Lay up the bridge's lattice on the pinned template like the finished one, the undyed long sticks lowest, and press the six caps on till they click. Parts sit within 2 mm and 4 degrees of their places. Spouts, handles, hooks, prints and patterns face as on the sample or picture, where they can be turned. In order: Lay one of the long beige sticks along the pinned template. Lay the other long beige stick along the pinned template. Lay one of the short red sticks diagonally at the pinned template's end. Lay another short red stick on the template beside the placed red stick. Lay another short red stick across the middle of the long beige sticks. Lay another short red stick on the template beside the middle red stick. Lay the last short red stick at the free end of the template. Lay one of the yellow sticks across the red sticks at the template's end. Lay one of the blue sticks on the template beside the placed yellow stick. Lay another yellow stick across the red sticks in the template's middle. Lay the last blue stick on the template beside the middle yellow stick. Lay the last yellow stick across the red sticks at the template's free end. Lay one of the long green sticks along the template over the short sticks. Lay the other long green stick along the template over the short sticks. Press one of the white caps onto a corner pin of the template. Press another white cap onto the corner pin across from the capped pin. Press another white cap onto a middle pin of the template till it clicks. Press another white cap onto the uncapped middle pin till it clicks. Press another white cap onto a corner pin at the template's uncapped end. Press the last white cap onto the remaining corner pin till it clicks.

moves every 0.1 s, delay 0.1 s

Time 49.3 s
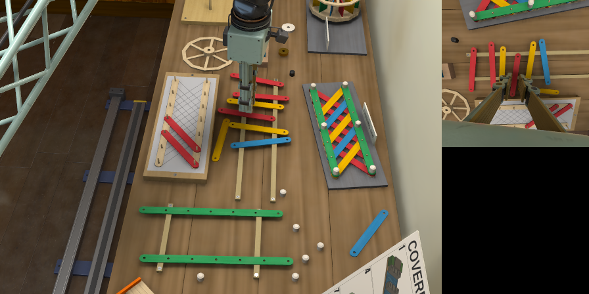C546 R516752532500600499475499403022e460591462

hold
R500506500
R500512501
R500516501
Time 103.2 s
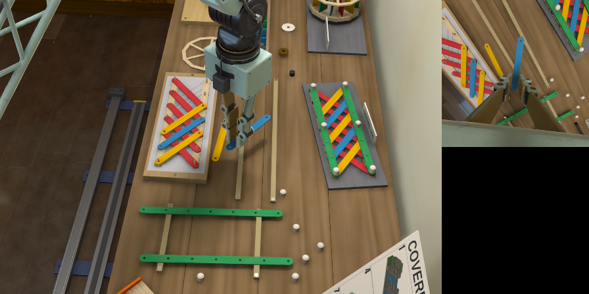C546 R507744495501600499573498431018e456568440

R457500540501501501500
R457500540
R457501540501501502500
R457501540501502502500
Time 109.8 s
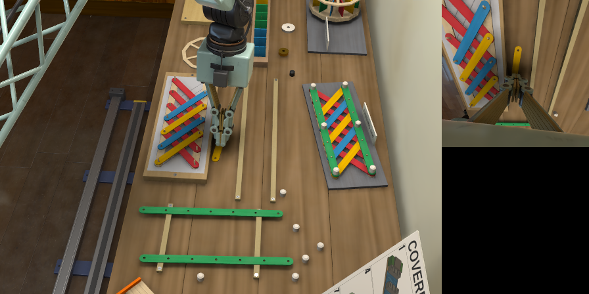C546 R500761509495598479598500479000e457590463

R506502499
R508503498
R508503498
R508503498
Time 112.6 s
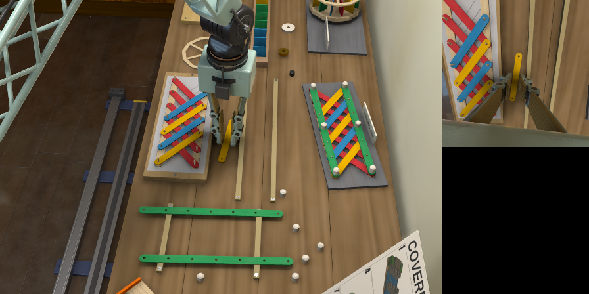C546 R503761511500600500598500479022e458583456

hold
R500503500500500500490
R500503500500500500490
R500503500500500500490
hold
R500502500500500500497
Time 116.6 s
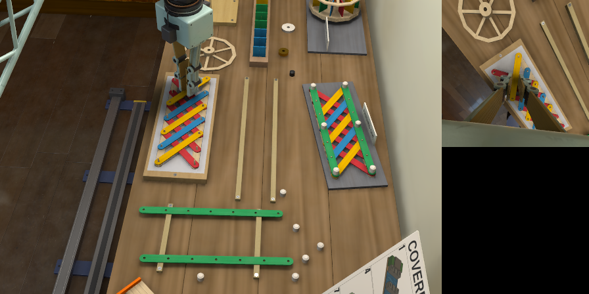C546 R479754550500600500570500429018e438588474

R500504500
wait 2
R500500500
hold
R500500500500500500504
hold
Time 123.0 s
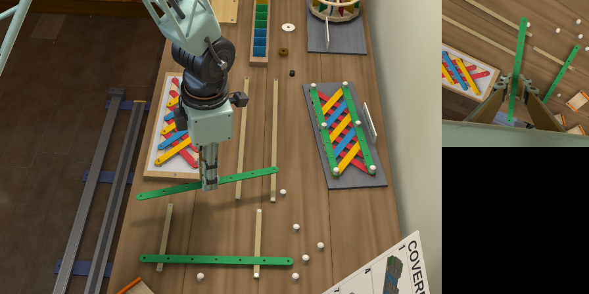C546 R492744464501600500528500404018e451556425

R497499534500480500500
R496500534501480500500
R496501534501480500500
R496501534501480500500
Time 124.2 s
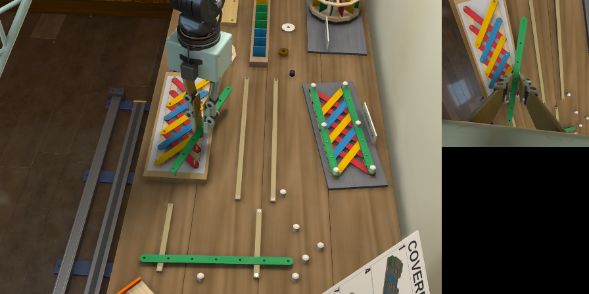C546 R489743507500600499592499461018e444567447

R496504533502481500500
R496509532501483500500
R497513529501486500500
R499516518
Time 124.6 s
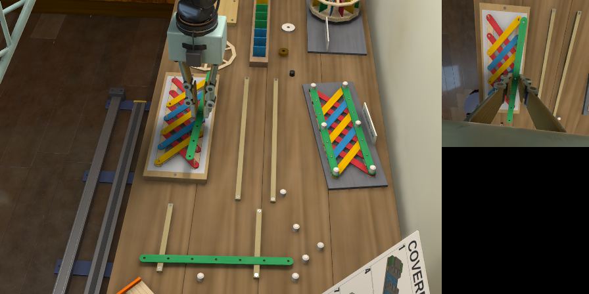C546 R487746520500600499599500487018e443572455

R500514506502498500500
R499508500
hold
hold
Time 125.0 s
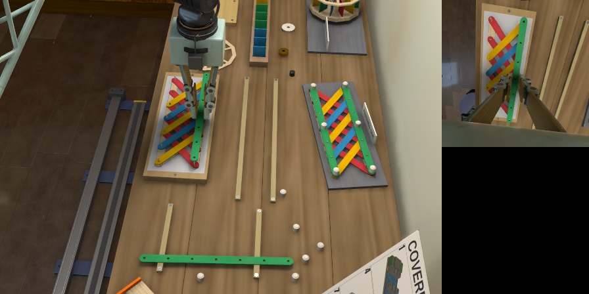C546 R487751524500600500600500492018e444577459

hold
R501501500
R501503500
R501504500
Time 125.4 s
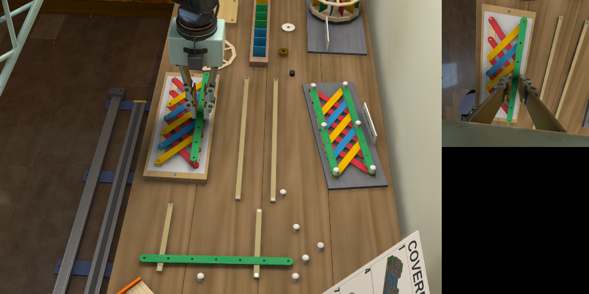C546 R487751524500600500600500491018e444576459

R500504500
R500504500
R500505500
R500505500
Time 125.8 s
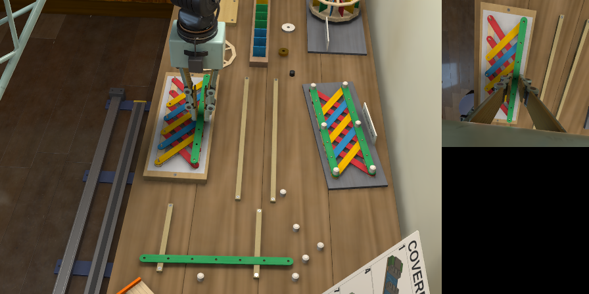C546 R487753524500600500600500491018e445578460

R500504500
R500504500
hold
hold
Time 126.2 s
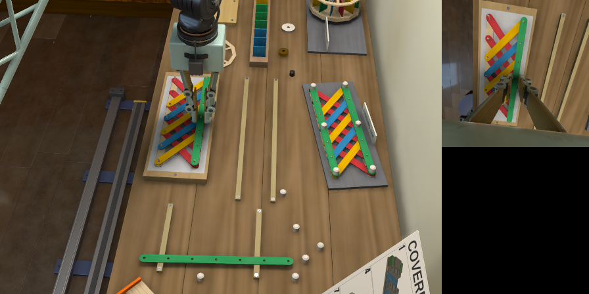C546 R487754524500600500600500491018e445579461

hold
R500501500500500500507
hold
hold
hold
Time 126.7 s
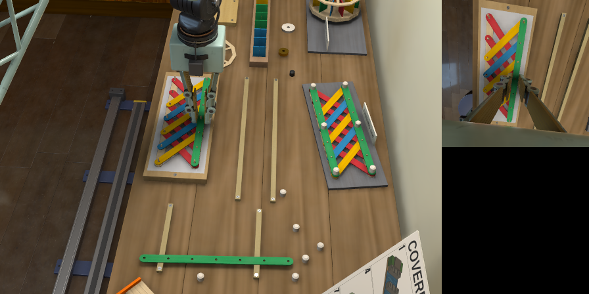C546 R487754524500600500600500491024e446579461

hold
hold
R500494500
R500487498
R501478492500502500503
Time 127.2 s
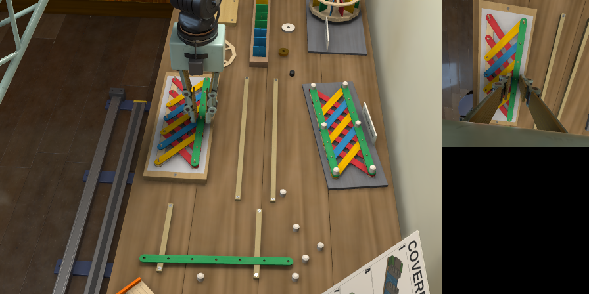C546 R487753524500600500600500491025e445578460

R502474484500506500500
R503479472500512500500
R503488462499517500500
R505496457499519501500
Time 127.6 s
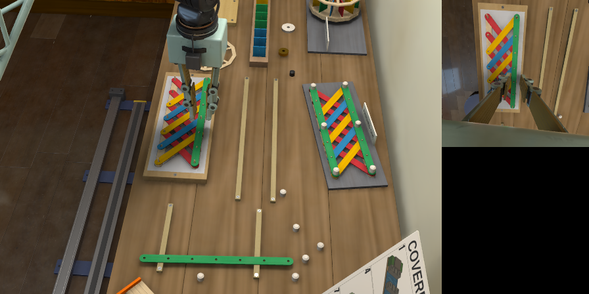C546 R488744515501600501598499479028e443571453

R505498456499519501500
R505500455499519501500
R504500456499519500500
R504500455499520500500
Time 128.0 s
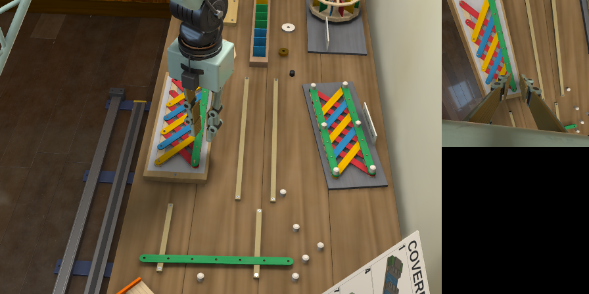C546 R490744497500600501588501453028e446564443

R505500456498520500500
R505500456498519501500
R505500456498519501500
R505500456498519500500
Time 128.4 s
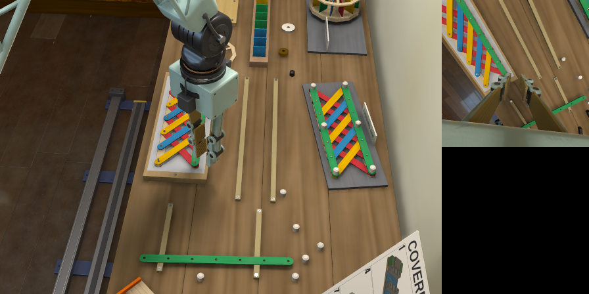C546 R491744478500600501572501430028e448559433

R505500456498519500500
R504501456498519500500
R504500456499519500500
R504500456499519500500
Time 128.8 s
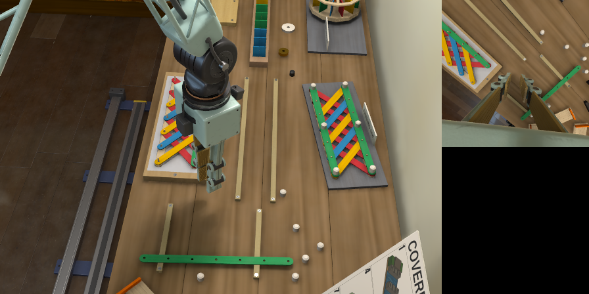C546 R493744459500600501549501413028e451555424

R505500456498519500500
R505500456498519500500
R505500457498519500500
R504502456498519500500
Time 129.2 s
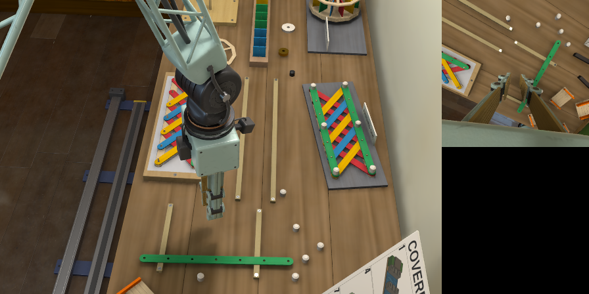C546 R495744441500600501523501403028e454552413

R504505458498519500500
R504511464499515500500
R504517472499510500500
R502518484498505500500
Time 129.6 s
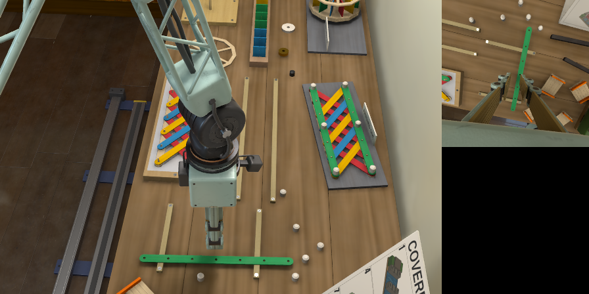C546 R496747425500600502499502400028e459551404

R500515494
R500508500
hold
hold
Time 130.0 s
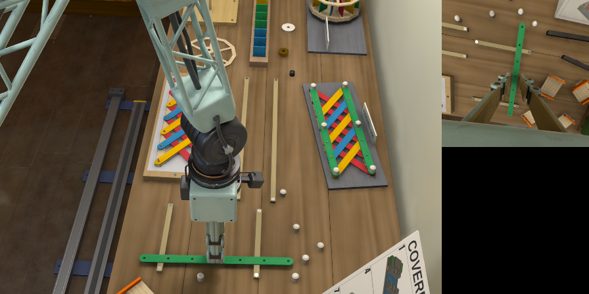C546 R497752422500600500496500400028e464555404

hold
R500506501
R499511501
R500515500
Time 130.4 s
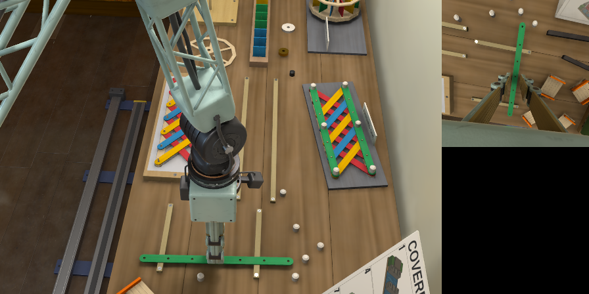C546 R496753422500600500496500400028e465556405

R500514500
R500512500
R500509500
hold
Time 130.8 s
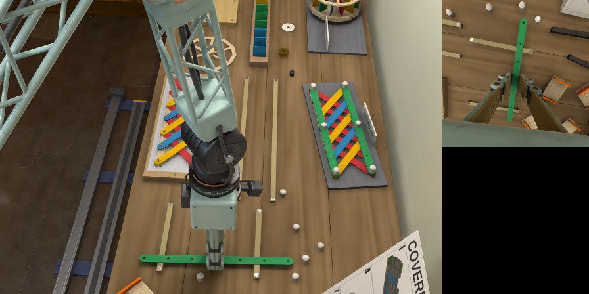C546 R496759422500600500496500400028e469560408

hold
hold
R500500500500500500488
hold
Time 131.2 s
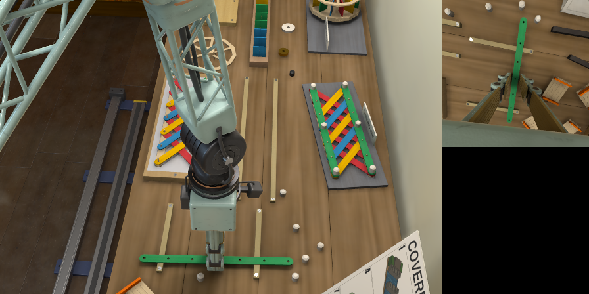C546 R496759422500600500496500400028e470560408

hold
hold
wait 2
R500494500
R500487501500499500500
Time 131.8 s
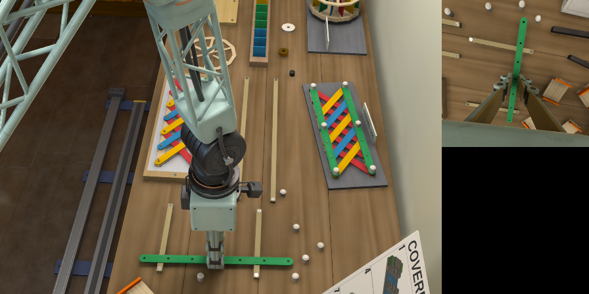C546 R496759422500600500496500400018e470561408

R499475503500496500500
R498468507500492500500
R494469519500487500500
R490477533500483501500
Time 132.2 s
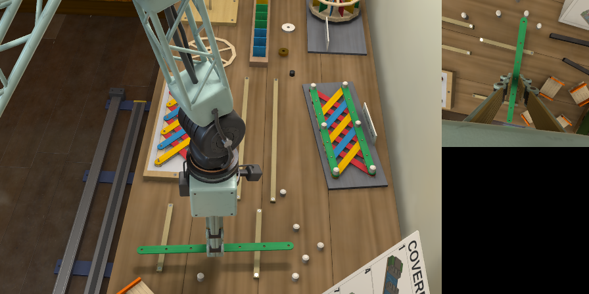C546 R496748424501600500504500400018e462554405

R487488543499481501500
R485495546500481501500
R485499547501481501500
R486500546501481501500
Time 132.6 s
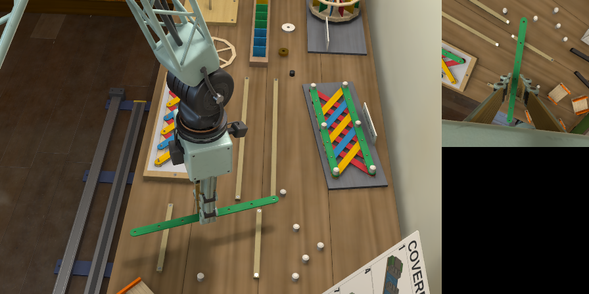C546 R491743442500600499531499405018e453551412

R485501546501480501500
R485501548502480500500
R485501547502481500500
R485500547502481501500
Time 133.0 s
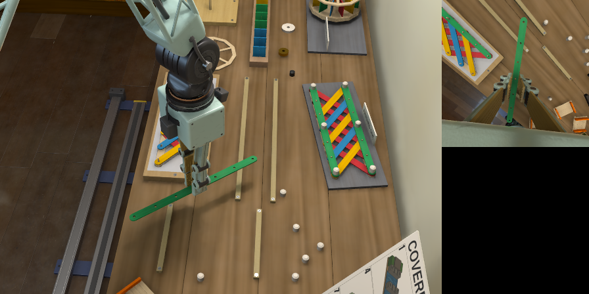C546 R485743461501600499556498417018e447553424

R485501547502481501500
R485501547502481501500
R485501547502481501500
R486500547502480501500
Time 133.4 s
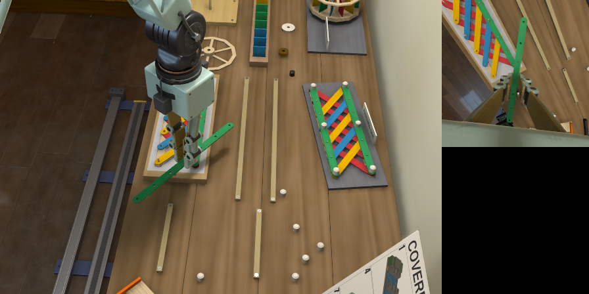C546 R479743481501600499577499436018e442556435

R485501546502481501500
R485501546501481501500
R486501547502481500500
R486501547502480500500
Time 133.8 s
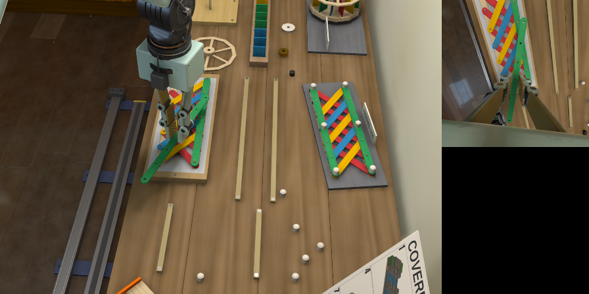C546 R473743500500600498592499460018e437561445

R485502546502481501500
R486504546502482501500
R488509540502486500500
R490514531502491500500
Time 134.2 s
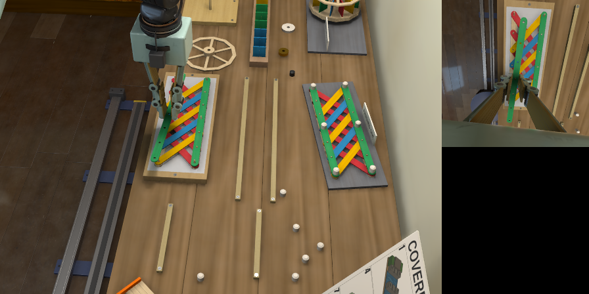C546 R467744519500600499599500486018e432566455

R494516517
R499514506502499501500
R501508500
R501504499501500500500
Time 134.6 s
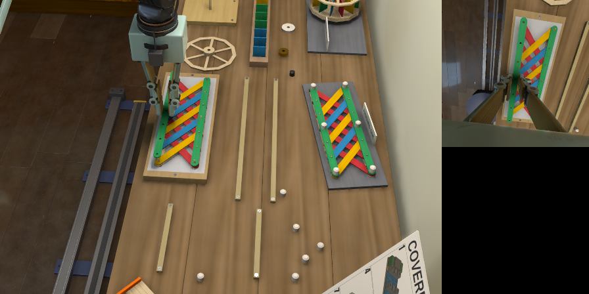C546 R466750525500600499600500492018e432572462

hold
hold
R500500500501500500500
hold
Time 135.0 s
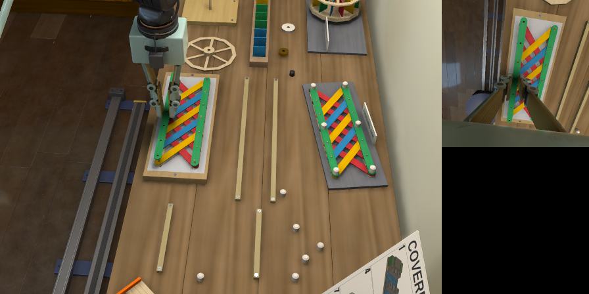C546 R466751525500600500600500492018e432572462

R500502500
R501504501
R501505500
R500505500
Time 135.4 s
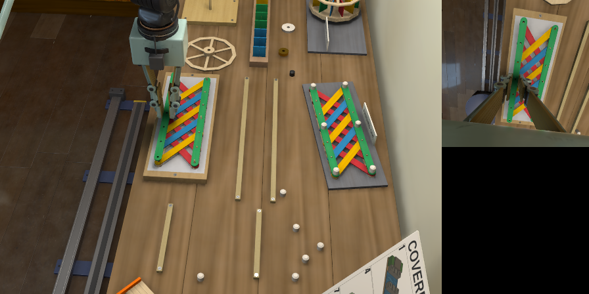C546 R466752525500600500600500492018e432573462

R500505500
R500506500
R500505500
R500503500
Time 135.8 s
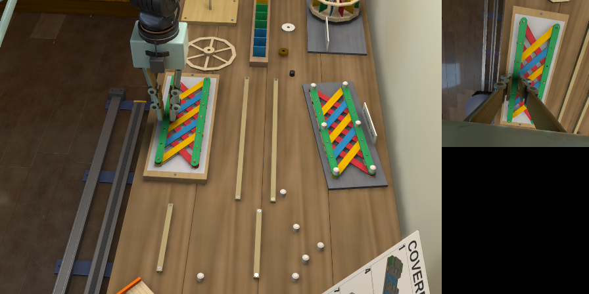C546 R466754525500600500600500492018e433574463

hold
hold
R500500500500500500507
hold
hold
